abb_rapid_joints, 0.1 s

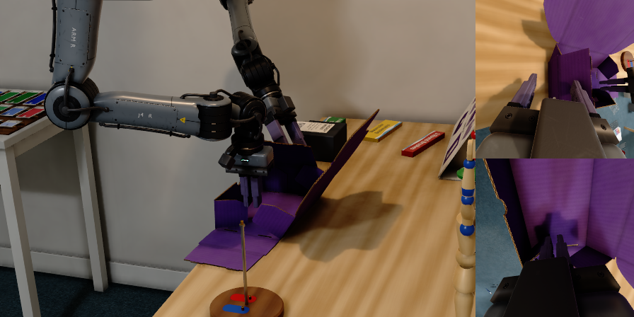R joints -19 5 -18 106 -37 -84 -34, 271 -94 64, 0 9 -100, 100 0 0, 11. L joints -7 53 -61 118 11 -31 59, 296 128 113, 54 -42 -73, -27 -91 32, 69. Torso joints 689. Base. Camera 809 -1534 730, -34 87 -35, 94 35 -5
T_ROB_R: MoveAbsJ [-18.5,5.0,-18.1,105.8,-36.8,-84.0,-34.5], vmax, fine, tool0;
T_ROB_R: g_MoveTo 10.9;
T_ROB_L: MoveAbsJ [-6.9,53.2,-61.0,118.1,11.1,-30.9,58.8], vmax, fine, tool0;
T_ROB_L: g_MoveTo 69.4;
Set_torso [689.3];
Set_base [0.0,0.0,0.0];

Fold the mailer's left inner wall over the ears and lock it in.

T_ROB_R: MoveAbsJ [-18.4,6.2,-19.1,105.2,-36.3,-82.9,-33.9], vmax, fine, tool0;
T_ROB_R: g_MoveTo 11.0;
T_ROB_L: MoveAbsJ [-8.7,57.9,-61.5,114.1,13.6,-12.8,54.7], vmax, fine, tool0;
T_ROB_L: g_MoveTo 29.7;
